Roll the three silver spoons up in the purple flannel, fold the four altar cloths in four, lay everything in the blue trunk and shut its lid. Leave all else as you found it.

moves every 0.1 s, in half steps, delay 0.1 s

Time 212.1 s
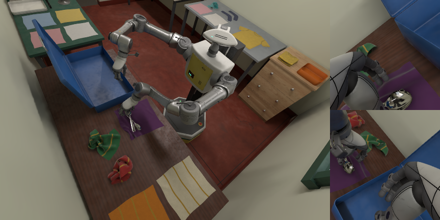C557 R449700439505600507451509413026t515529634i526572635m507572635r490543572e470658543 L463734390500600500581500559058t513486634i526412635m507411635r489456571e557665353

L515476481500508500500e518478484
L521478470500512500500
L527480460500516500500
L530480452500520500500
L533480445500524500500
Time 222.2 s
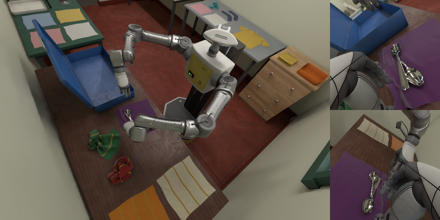C557 R459706406501600500536500407038t514524634i526578635m507578635r490543572e464664514 L476730348500600501561501421043t514479634i525420635m507419635r489457571e575669337

R469536458499482502500 L497502508
R465538460500482500500 L497502508
R462540457500480500500 L497504508
R463542460499482502500 L497506508
R467544464499484502500 L496506505
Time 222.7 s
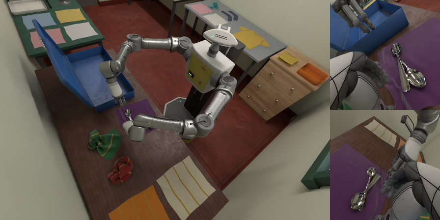C557 R449716394501600500552499414041t514522634i526579635m507580635r490543572e465672495 L474732349500600501561501421043t514479634i525420635m507419635r489457571e573670338

R476542476500488503500 L498506506
R486540486 L501506506m500501500
R494540495e505518474 L502508504
R498540499499500502500e504518482 L500510503t500499500
R500540500 L500512503499502502500
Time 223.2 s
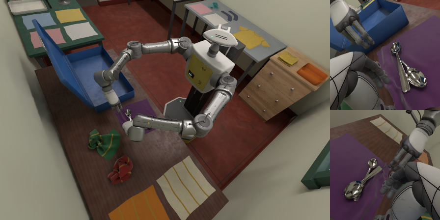C557 R445728390500600500557500418041t514522634i526579635m507580635r490543572e467677487 L473734350500600501561501421043t514479634i525420635m507420635r489457571e572672339

R500542500 L503514502
R502542501 L503514502i500501500
R502538501 L502512501500502500500
R502524501 L502506501
hold
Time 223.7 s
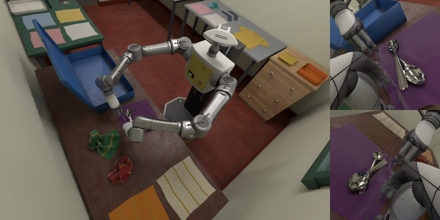C557 R445738390500600500556500417041t514522634i526579635m507580635r490543572e468683487 L473738350499600501560501420042t514478634i525420635m507420635r489457571e572674339

hold
hold
hold
R502502501 L502504501
R502508501 L503510502
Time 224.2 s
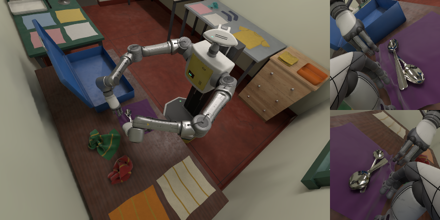C557 R445738390500600500557500417041t514522634i526579635m507580635r490543572e468683487 L473738350499600501560501420042t514478634i525421635m507420635r489457571e572674339

R503512502 L503514502
R503512502 L503514502
R503512502 L503514502
R502512501 L502512501
R502512501 L502512501
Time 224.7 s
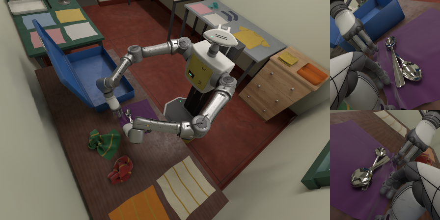C557 R445742390500600500557500418041t514522634i526579635m507580635r490543572e468685487 L473742350499600501560501420042t514478634i525421635m507420635r489457571e571677339

R503512500 L503512502
hold
R503500502
R503498502 L502498501
hold
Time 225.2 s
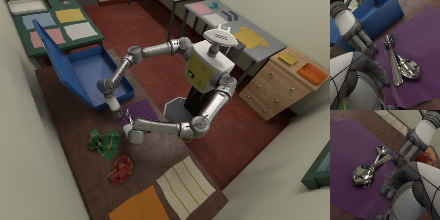C557 R445744390500600500556500417041t514522634i526579635m507580635r490543572e468687486 L473744350499600501560501420042t514478634i525421635m507420635r489457571e571678339

hold
R502500501 L502500501
R502502501 L503502502
L503502502
R503500502
R503502502 L502502501
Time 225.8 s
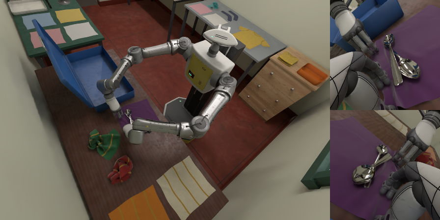C557 R445744390500600500556500417041t514522634i526579635m507580635r490543572e468687486 L473745350499600501560501420042t514478634i525421635m507420635r489457571e571678340

R502504501 L502504501
Rm499500500
L503506500
R502506501
hold
hold
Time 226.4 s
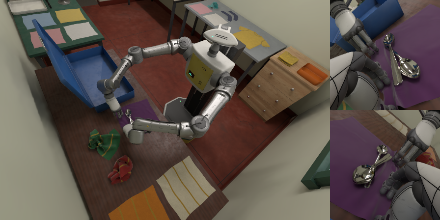C557 R445745390500600500556500417041t514522634i525579635m506579635r490543572e469687486 L473745350499600500560501420041t514478634i526420635m507420635r489457571e571679340

hold
Ri499501500 Li501500500
hold
R502504501
Rm501501501
Rt500500501
Li500499500
Ri501501500 Lt500501500i499499500
Ri501500500
hold
R503506500 L500506503
Rt500502500i500498500m499500500 Lt500499500i500501500m500501500
R504506498 L499506504t500496500i500502500m500502500
R504504498t501504499m500498500 Lt501487498i500505499m500505499r500500498
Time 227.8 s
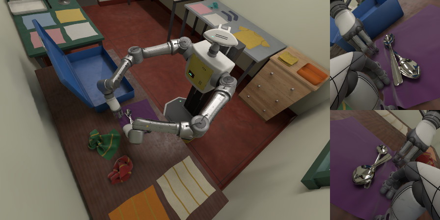C557 R445744390500600500556500417041t514521635i526579635m507579635r490543572e469687486 L473745350499600500560501420042t514479634i525420635m507420635r489457571e571679340

R504506498t501506499 L499506504t502479496i499509499m500509498r500500497
R504506498t501512498i499496500m500495499r500500498 L501506506t502478495i499510498m500509497r500500497
R504504498t501518496i499492499m500493498r500500497 L501504506t501485496i499509499m500508498r500500497
R504504498t502521494i499490498m500491497r500500497 L500504503t500492498i500507499m500506499r500500497
R503506500t501516496i499490498m500492498r500500497 L500504503t499497500r500500497
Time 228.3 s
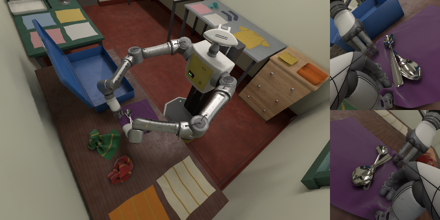C557 R446745389500600500557499418020t516536632i525574635m507572634r490543569e469687485 L472745351499600501560501420007t518456629i524432634m507432632r489457567e570679340

R503506500t500509497i499492498m500494498r500500497 L500504503t498500501m500502501r500499497
Rt499504499i499493498m500496499r500500497 L502504504t498503502i500502500r500499497
R502504501t499503500i500493499m500497500r500500497 L502506504t498504502m500500501r500499497
R502504501t498502500m500497500r500500497 L500506503t498504502i500501501r500499497
R502506501t499503500i500494499m500497500r500501497 L500506503t499502501r500499498
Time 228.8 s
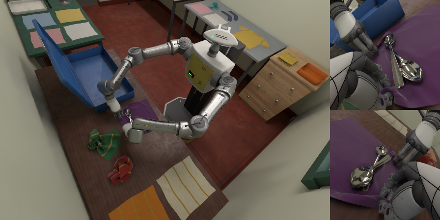C557 R446745388500600499557499418000t519549629i525567634m507564632r490543565e469688484 L472745352499600501560501420006t518457631i525435633m507435633r489455562e570679341

R502506501t499502500i499494499m500497500r500501497 L500508503t499499500i500501501m500501500r500498499
R502506501t499502500 L500508503t499497499i500502500m500503500
R502506501t499502499m500498500r499501498 L499508504t500492497i500504499m500505499
R502508501t499504499i500494499m500497500r499502499 Lt500490497i500505499m500506499
R503508500t499505499 L500506503t500490497i500505499m500505498
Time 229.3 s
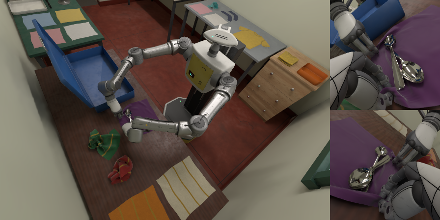C557 R447745387500600499556499417000t519549630i525564634m507561632r489545561e469688484 L471745353499600501560502420000t518454630i524439633m507438633r489453561e569679341

R503506500t499506498i499494499m499497499 L500506503t500491497
R503506500t500508497i499493499m499496499 L500508503t500490497i499506499m499504499
R503508500t500509496i499493498 L500508503t500490496
R503508500t500510496m500496499 L500508503t500489496m500504499
Rt500511496i499493498 Lt500488495i499507498m500504498
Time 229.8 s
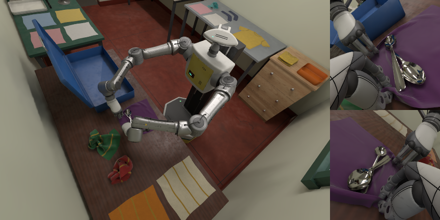C557 R447745387500600499556499417000t518548631i525561634m506559633r489546561e469688483 L471745353499600501560501420000t518454631i525440634m506442633r489453561e569680342

R502506501t500511496m500496498 Lt500488495
Rt500511496 Lt501487495m500504498
Rt500512495i499492497 L503508502t501487495
Rt500512495m500495498 Lt501487495
Rt500512495 Lt501487495
R503508502t500512495 Lt501487495
Rt500512496 Lt501487495
Rt500512496 Lt501487495m499504498
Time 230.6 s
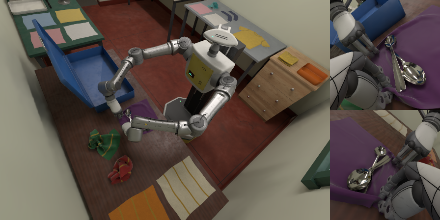C557 R447745387500600499556499417000t518548631i525561634m506558633r489546561e469688483 L471745354499600501560501420000t518454632i525440634m507442633r489453561e569679342

Rt500512495 Lt501487495
Rt500511496 L502506501t500488495
R503504502t500509496i499493498m500496498 L503502502t500490496i499505498m500503499
R503498502t500508497i499494498m500497499 L503498502t500491497i499505499m500502500
R503494502t500507498 L504494501t500492497
R503490505t500506498i499494498 L504490501t500493498i499504499
R503486505t500506498 L504486501t500493497i499505498
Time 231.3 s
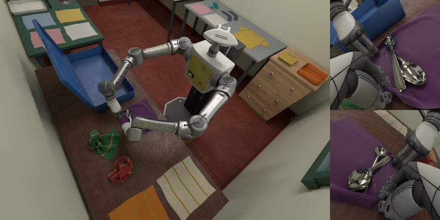C557 R447744387500600500556500417000t518548632i526562635m507559634r489546561e469687484 L471745353499600501560501420000t518454632i525440635m506443633r489453561e569679341

R502486504t500506498 L505484504t500493497
R503486502t500506498 L505486504t500493498
R503486502t500505498 L504488501t500493498i499505499
R502488504t500505498m500497499 L503488500t500493498
R502488504t500505498i499494499 L504486501t500493497
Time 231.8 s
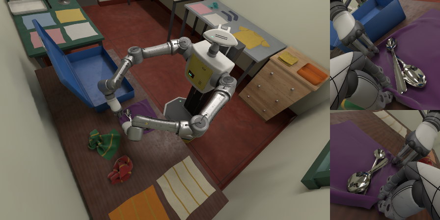C557 R447741387500600500557500418000t518548632i526562635m507559634r489546561e469686485 L471742353499600501560501420000t518454632i525440635m506442633r489453561e570677340

R502488504t500505498 L503486502t500493497
R503488502t500506498 L504488501t500493497
R503492502t500506498 L504492501t500493497
Rt500507498 Lt500493498
Rt500507498 Lt500493498
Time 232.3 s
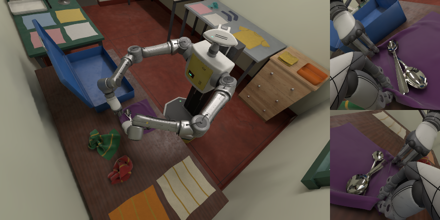C557 R447739388500600500556500417000t518547632i526561635m507558634r489546561e468685486 L472739353499600501560501420000t518454632i525440635m506442633r489453561e571676340

Rt500507498m500497499 Lt500493498
Rt500507498i498494498m500496499 L503498502497500500500t500493497
R505494504497500508500t500507497 L506492502493500505500t500493497m500503499
R511488509494500513500t500507497 L511486506488500509500t500493497
R514484511494500518500t500508497i499493497m499495498 L514484508486500512500t500493497
R514486511492500519500t500508497 L515486510484500513500t500493498e525478481
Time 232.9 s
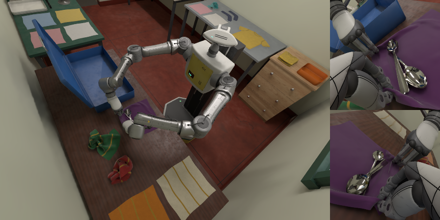C557 R448738389494600497557501418000t518547633i525561636m507558634r489546561e467684491 L473738354495600495560499420000t518454632i525440635m506443634r489453561e575673337

R514488511491500518500t500508497 L517490508484500513500t500493498
R514492511492500517500t500508497i499493498e494492531 L517490508484500513500t500493498
R515492510492500517500t500508497 L515492510486500512500t500492497i499506498
R517492511492500517500t500508498 L515492510487500513500t500492497
R517494514494502518500t500508498 L517494511487498513500t500492497
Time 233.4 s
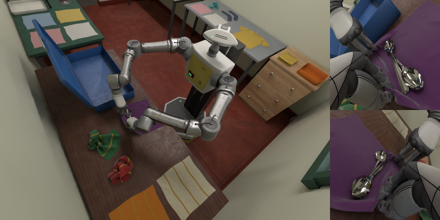C557 R451735391478597490556505417000t518547633i526561636m506558635r489546561e465682501 L475735355484597481560495420000t518453633i525440635m506442634r489453561e583667332

R519496512494502518500t500508497 L519496512484498513500t500493498
R519498512494502518500t500508496i498492497 L521496512484498513500t500493498
R517498514492502517500t500508496m500494497 L521496512486500512500t500492497
R517496514492502517500t500509497 L520498510486498512500t500492497i499507498m500505498
R517498514494502518500t500509497 L519500512486498512500t500492497e516504492
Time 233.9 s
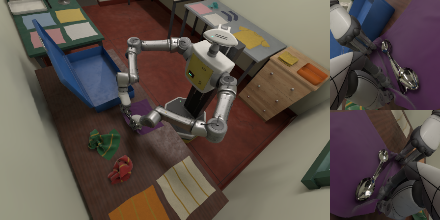C557 R455734393463591485554508416000t518547633i526560635m506559635r489546561e465683509 L479734358473591469562491422000t518453633i525440635m506441634r489453561e590665329

R517500514494502518500t500509497 L520500513487498513500t500492497e516512492
R519500515492502517500t500508497 L520500513487498513500t500492497e520518490
R519502515492502517500t500508497 L520504510486498514500t500492497
R517502514492502517500t500508497e503522515 L517504511486498514500t500492497
R516506512492502517500t500509497e504524514 L518506509486498512500t500492497
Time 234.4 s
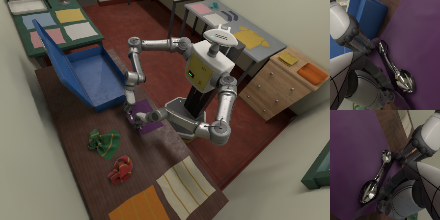C557 R459734396449583479551510415000t518548633i526561636m507559635r489546561e465688515 L483734361463583458564490424000t518453633i526440636m506441635r489453561e595670326

R517506514492502517500t500509497e506530515 L518506509486498512500t500492497
R517508514492502517500t500508497e507534513 L517508511487496513500t500492497
R517508514492504517500t500508497 L517510511487496513500t500492497
R517512514492504517500t500508497 L518512509487498513500t500492497
R516510512493502515500t500508497 L517510508487498513500t500492497
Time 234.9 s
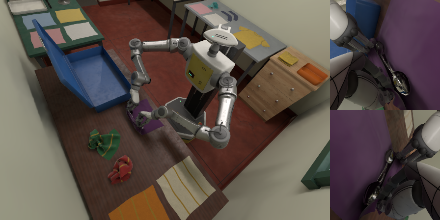C557 R463736399437573475548511413000t518548633i526561636m507559635r489546561e467696519 L487736364456573448567489427000t518453633i526440636m506441635r489453561e600681325

R511506509495502509500t500508497 L512506504t500492497
Rt500508497 L506502499498498503500t500492497
R499500502499500502500t500508497 Lt500492497
Rt500508497 Lt500492497
Rt500508497 Lt500492497
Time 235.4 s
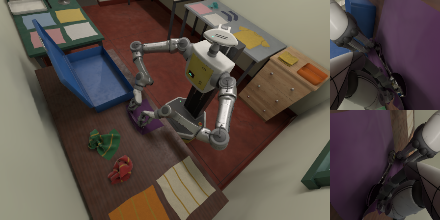C557 R464737400433569472547511412000t518548633i526561636m507559635r489546561e468700520 L489737365452569445568490427000t518453633i526440636m506441635r489453561e601684325

Rt500508497 Lt500492497
Rt499502498i499497498m500498498r500499502 Lt499498499i499503499m500501499r500501502
Rt498490501i500505500m500506500r501498507 Lt498509500i500495499m500493500r500501506
Rt497483501i500510500m500512500r500499508 Lt497516502i500489500m501488501r500504508
Rt497483502i500511501m500512501r500499506 Lt497516501i500488500m500488501r500503508
R502498501i500506500r500499505 Lr500501505
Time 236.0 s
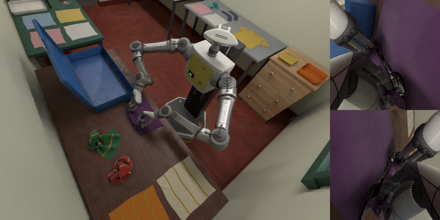C557 R464737400433569473547511412020t516533634i526570636m507570635r489545568e468700520 L489737364452569445568489428020t516467634i526431635m507431635r489457569e601684325

Rt499496500m500502500 Li500498500
Lt500501500
hold
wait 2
R505490504504500495500t500499500i500502500m500501500 L505492504502500497500t500501500i500498500m500499500
R508484506506500489500m500502500 L511484506506502492500t500502500m500498500
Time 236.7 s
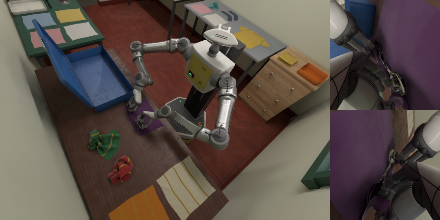C557 R464737400433569473547511412026t515529634i526571635m507572635r489543572e468699520 L489737364453569445568489428026t515470634i526428635m506428635r489456571e601684325

R509480507507498488500t500497500i500503500m500503500 L512480507509502489500t500503500i500497500
R511480509507498488500t500498500i500501500m500502500 L513480506511502489500
R511480509507498485500t499497500i500503500m500503500 L513480506513502487500t500503500i500498500m500498500
R511480509508498483500i500502500m500501500 L515480504513502487500t500501500
R511480509509498482500t500498500i500502500m500502500 L516478505513500487500t500502500i500498500m500497500
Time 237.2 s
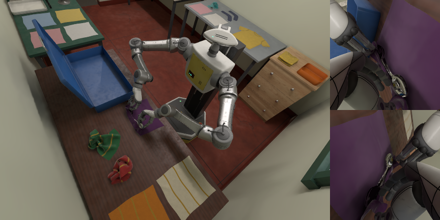C557 R467733402442578477549510413033t515526634i526575635m507576635r489543572e466690520 L492733366459578453566489425033t515474634i526425635m506425635r489456571e602673324

R511478509509498482500t500498500i500501500 L516478505516502487500
R511478511509498482500i500502500m500502500 L518478504517502485500t500502500i500498500e500448503
R511478511509498479500t500498500 L517480501518502484500m500499500e498442506
R511480511510498477500 L519480502518502484500i500499500e497446508
R511480511511498476500t500498500i500501500m500501500 L519480502518502484500t500502500i500499500m500498500e501456506
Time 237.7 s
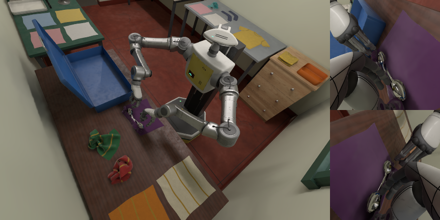C557 R470728405457588482552509415037t514524634i526578635m507578635r489543572e465680520 L497728367469588465563492423037t514476634i526422635m506422635r489456571e603660325

R510478513511498476500m500501500 L520478500519502482500i500499500
R510480513511498473500i500502500m500502500 L523480500520502480500i500498500
R510480513511498473500t500499500i500501500 L523478500522502479500t500501500
R511480511511498473500 L523480500522502479500
R508488509 L514486501516500487500
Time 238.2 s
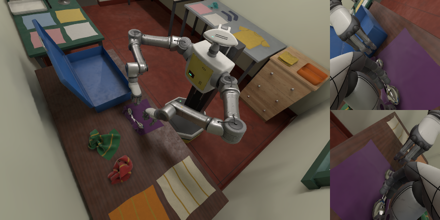C557 R473724408478597491556505417041t514522634i526579635m507580635r489543572e464674519 L502724367484597482560496420041t514478634i526420635m506421635r489456571e604652326

R505494504503500492500 L506496502507500495500
hold
R502498501500500500500
hold
hold
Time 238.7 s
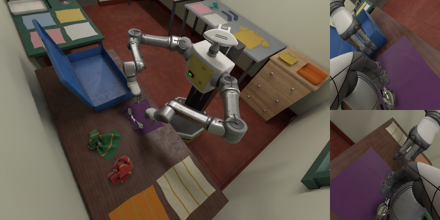C557 R474723409484598493556503417041t514522634i526579635m507580635r489543572e464673519 L504723367488598487560497420041t514478634i526420635m506421635r489456571e604652326

R491498493504510498500e498492483 L491496495499490494500
R481498482509520495500 L479496488500480490500
R476498479509526495500 L471498485501474488500
R476500481511526496500 L472500483503474487500
R478498483511526496500 L473496486501474488500
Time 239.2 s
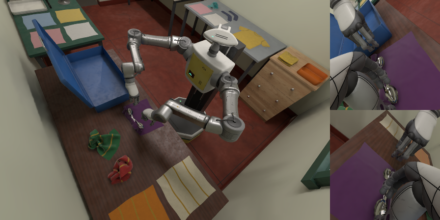C557 R470723406487599501544507411041t514522634i526579635m507580635r489543572e464671514 L499723365497599487570493429041t514478634i526420635m506421635r489456571e598651328

R478496483511526496500 L476496489500474490500
R480498484508526496500 L476498489500472490500e468490515
R480498484508526496500 L476498489500474490500e466490517
R480498487510526497500 L477498490500474490500e466492517
R481496485510526497500 L479498491500474490500
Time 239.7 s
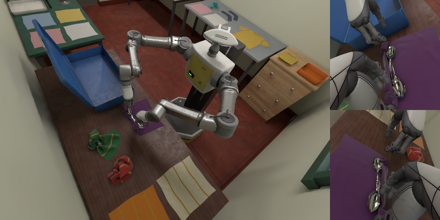C557 R464723402493599513523514404041t514522634i526579635m507580635r489543572e464670506 L493723361510599489584486448041t514478634i526420635m506421635r489456571e591648331

R483498486507528498500 L479498491501474493500
R483500486507528498500 L481500492501474493500
R484500488507528498500 L481500492499472492500
R486500486508528499500 L479498494499470492500
R487504484508530499500 L480502497499468492500
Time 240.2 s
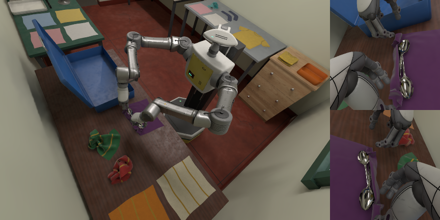C557 R459723398501598521498521402041t514522634i526579635m507580635r489543572e465668500 L488723359521598494593478470041t514478634i526420635m506421635r489456571e584647335

R488508480510534497500 L480508497499466492500
R489512479510534497500e508496458 L480512497499466492500e460498525
R492514478508534499500 L478516498499466492500
R493516479507534501500 L480516500498466493500
R495518481507532501500 L483518499498470493500
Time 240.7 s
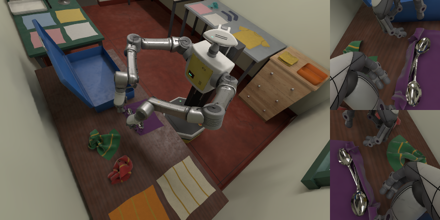C557 R457726393511595528470530409041t514522634i526579635m507580635r489543572e466668490 L482726358530595501595470499041t514478634i526420635m506421635r489456571e575646341

R498520483506526499500 L487520500498476493500
R497520488506518499500 L490522500499480494500
R498520493503512500500 L494520501500486497500
R502520497 L498520503498494499500
R503520500 L502520501
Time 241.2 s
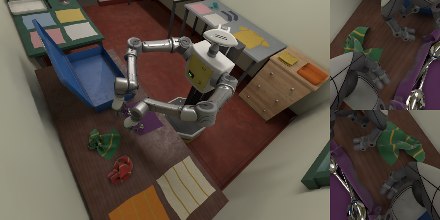C557 R455732389517594530454534418041t514522634i526579635m507580635r489543572e468670485 L479732358534594507592465517041t514478634i526420635m506421635r489456571e570649344

R502522501 L502522501
R502524501 L504524501
R503526502 L503526502
R503526502 L503526502
R505524504 L505524504e489514504
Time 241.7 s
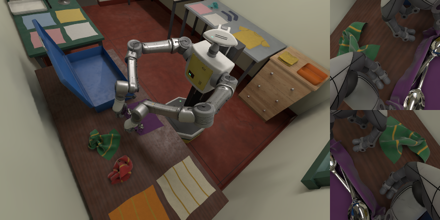C557 R456738389517594530454534418041t514522634i526579635m507580635r489543572e468674484 L479738358534594506592465517041t514478634i526420635m506421635r489456571e569653343

R503516502 L506514502
L503504502
hold
L502498501
hold
